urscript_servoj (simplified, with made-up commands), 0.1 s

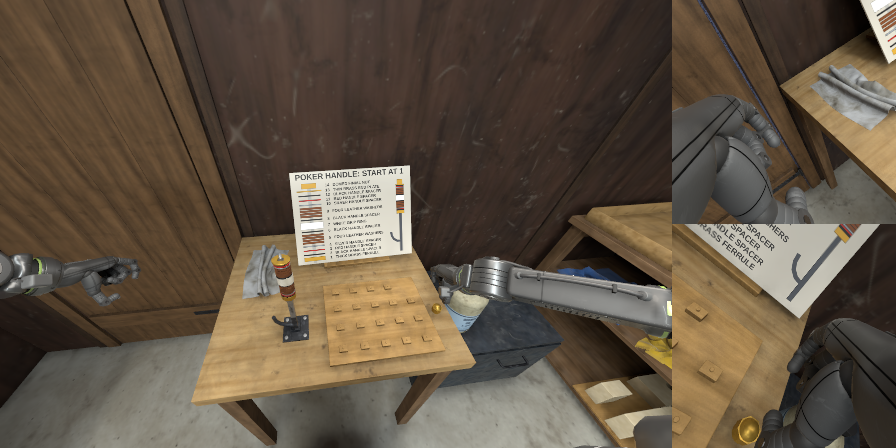R joints 99 86 -126 122 37 -45 71, 442 -368 92, 2 2 -100, 99 -15 1, 23, tips 13 14 91, 13 64 91, 5 37 62, -8 34 55, -18 33 50. L joints 88 79 -94 93 111 -48 -4, 523 369 202, -9 -33 -94, -97 26 0, 26, tips 13 -13 91, 13 -66 91, 6 -37 63, -8 -33 55, -18 -33 50. Torso joints 719. Base. Camera 136 -18 621, 77 -16 -62, -21 -98 0
right: servoj([1.7248, 1.5026, -2.2036, 2.1343, 0.6380, -0.7868, 1.2336])
right: rq_move(181)
right: set_thumb([0.013, 0.014, 0.091])
right: set_index([0.013, 0.064, 0.091])
right: set_middle([0.005, 0.037, 0.062])
right: set_ring([-0.008, 0.034, 0.055])
right: set_little([-0.018, 0.033, 0.050])
left: servoj([1.5349, 1.3753, -1.6377, 1.6215, 1.9458, -0.8348, -0.0613])
left: rq_move(174)
left: set_thumb([0.013, -0.013, 0.091])
left: set_index([0.013, -0.066, 0.091])
left: set_middle([0.006, -0.037, 0.063])
left: set_ring([-0.008, -0.033, 0.055])
left: set_little([-0.018, -0.033, 0.050])
set_torso([0.719])
set_base([0.000, 0.000, 0.0000])

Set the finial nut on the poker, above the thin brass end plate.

right: servoj([1.6571, 1.5009, -2.2346, 2.0777, 0.5372, -0.7136, 1.2862])
right: rq_move(180)
right: set_index([0.013, 0.065, 0.092])
right: set_little([-0.017, 0.033, 0.049])
left: servoj([1.5346, 1.3742, -1.6380, 1.6201, 1.9455, -0.8348, -0.0615])
left: rq_move(175)
left: set_thumb([0.013, -0.014, 0.091])
left: set_index([0.013, -0.066, 0.092])
left: set_ring([-0.009, -0.034, 0.055])
set_base([0.000, 0.000, 0.0002])
